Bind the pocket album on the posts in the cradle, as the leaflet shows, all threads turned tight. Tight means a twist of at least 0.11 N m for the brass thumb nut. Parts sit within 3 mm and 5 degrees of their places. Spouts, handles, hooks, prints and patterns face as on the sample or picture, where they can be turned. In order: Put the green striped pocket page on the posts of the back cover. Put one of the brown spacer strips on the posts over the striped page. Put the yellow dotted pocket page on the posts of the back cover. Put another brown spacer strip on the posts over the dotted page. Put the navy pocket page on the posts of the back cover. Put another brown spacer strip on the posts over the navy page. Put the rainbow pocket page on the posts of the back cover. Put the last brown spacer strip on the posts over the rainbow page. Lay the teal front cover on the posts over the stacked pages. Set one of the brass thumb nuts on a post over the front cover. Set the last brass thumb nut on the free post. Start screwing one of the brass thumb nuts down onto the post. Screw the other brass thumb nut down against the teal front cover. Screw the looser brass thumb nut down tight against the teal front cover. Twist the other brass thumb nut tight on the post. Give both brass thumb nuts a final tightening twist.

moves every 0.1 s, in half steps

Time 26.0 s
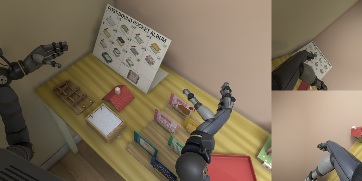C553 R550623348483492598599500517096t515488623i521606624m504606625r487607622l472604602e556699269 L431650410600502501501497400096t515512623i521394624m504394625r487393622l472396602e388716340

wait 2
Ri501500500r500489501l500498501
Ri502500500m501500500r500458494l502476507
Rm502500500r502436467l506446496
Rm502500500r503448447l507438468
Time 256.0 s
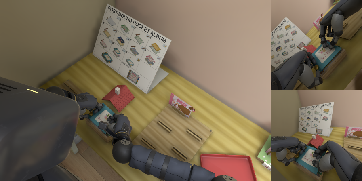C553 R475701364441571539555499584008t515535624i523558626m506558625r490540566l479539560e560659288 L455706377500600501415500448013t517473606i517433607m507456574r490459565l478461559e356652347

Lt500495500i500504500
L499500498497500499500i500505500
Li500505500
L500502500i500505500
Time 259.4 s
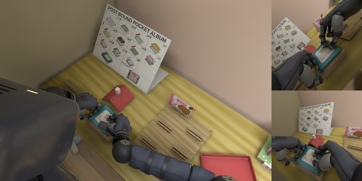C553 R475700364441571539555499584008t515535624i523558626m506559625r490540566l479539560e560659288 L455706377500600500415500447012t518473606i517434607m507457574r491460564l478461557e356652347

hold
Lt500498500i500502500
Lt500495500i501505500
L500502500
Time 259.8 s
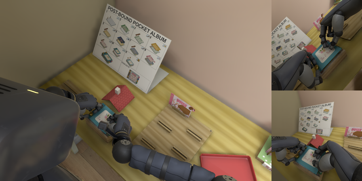C553 R475700364441571539555499584008t515535624i523558626m506558625r490540566l479539560e560659288 L455706377500600500415500447010t518471606i518435608m507457574r490459566l479461560e356652347

Li501505500
Lt500498500i500505500
Li499500500
Lt500500499i500502499
Lt501491495i502510494m500500498r500500498l500499498
Rm500503501 Lt502483491i504518489m500500497r500500497l501500497
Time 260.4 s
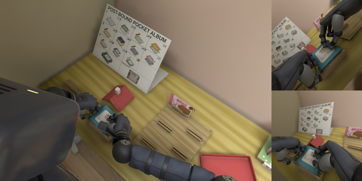C553 R475700364441571539555499584008t515535624i523558626m506558625r490540566l479539560e560659288 L455706377500600500415500447004t518467605i518440607m507457573r490459566l479461560e356653347

Lt502481489i504520487m500500497l501500497
Lt502481490m500500497r500500497l501500497
L500502500t502485492i504517490m500500497r500500497
L500504500t502483491i504519489m500500497l500500498
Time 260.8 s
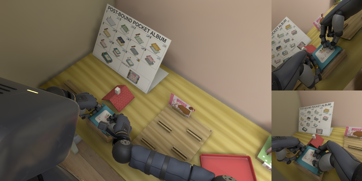C553 R475701364441571539555499584008t515535624i523558626m506558625r490540566l479539560e560659288 L455706377500600500415500447003t518466606i519440608m507457570r490460563l479461556e356653347

Rm500503502 L500508500500508500500t502481489i504521487m500500497r500500497l500500498
L500514500498516501500t503480488i505521486m500500497l500500498
L500516500498534501500m500500497r500499497l500499498
L500516500498554501500m500500497r500499497l500499498
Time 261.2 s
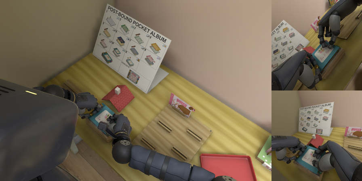C553 R475701364442571539555499584008t515535624i523558626m506559625r490540566l479539560e560659288 L455706377500600500411500454003t519467605i518440608m507456566r490460559l479461554e355650349

L502516499498564501500m500499498
Rm499502502 L501516497498566501500
L501514496499566503500t498479488m500499499r500499499l500499499e521498524
L501514496499566503500
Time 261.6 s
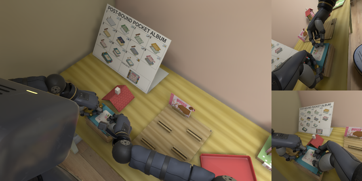C553 R475700364441571540555499584008t515535624i523558626m506558625r490540566l479539560e560659288 L455706377500600500400500504003t523466605i518440607m507456563r490459557l478459552e358645356

Rm500502502 L501512496498546501500
Lt496480489r500499499
L499512498500506500500
hold
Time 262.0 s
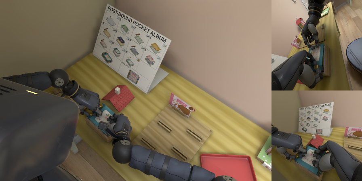C553 R475700364442571540555499583008t515535624i523558626m506558626r490540566l479539560e560659288 L456706377500600500403500524003t523466605i518441608m507455563r490458556l478459551e360645358

hold
L499510498t498488494i503514492
Rm500503501 L499506498t499498499i500503499
L499502498t500501500i500499500
L500498500498494501500t500503500i499497500
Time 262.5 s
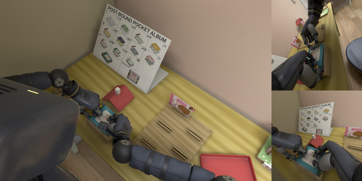C553 R475701364441571539555499584008t515535624i523558626m506558625r490540566l479539560e560659288 L456706377500600500403500524004t523467605i518440608m507455563r490458556l478459551e360645358

L498498501500460500500t500504501i499496500e483510476
L500500500500424500500t499506502i499494500m500500502r500501502l500501501e477540442
L499500498500404500500t497504501m500501506r500503503l500501504e489578410
L498498501500398500500t496502500r500502506l500501503e509592401
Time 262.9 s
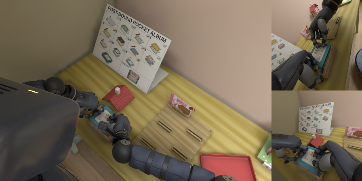C553 R475701364441571539555499584008t515535624i523558626m506558625r490540566l479539560e560659288 L456706376500600499403500478012t522472607i517434608m507456565r490459558l478459552e357654347

L497498503502426499500t496501500m499500506l501501506
L499500504503468501500m499500506r500500503
L499502504r500500502l501501504
Lt499500500r500500502l500500502
